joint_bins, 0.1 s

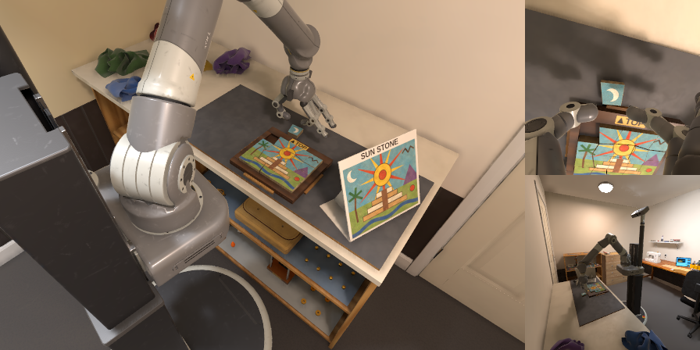R joints -35 45 -24 95 7 52 60, 623 162 869, 1 -5 -100, 32 -95 5, 41, tips 0 -33 158, 30 124 157, 0 31 160, -30 123 158. Torso joints 764. Base. Camera -64 -411 1570, 46 49 -74, 75 -66 3

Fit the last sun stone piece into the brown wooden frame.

128 128 128 128 128 128 127 69 128 128 128 128 128 128 128 128 128 128 129 127 128 128 128 128
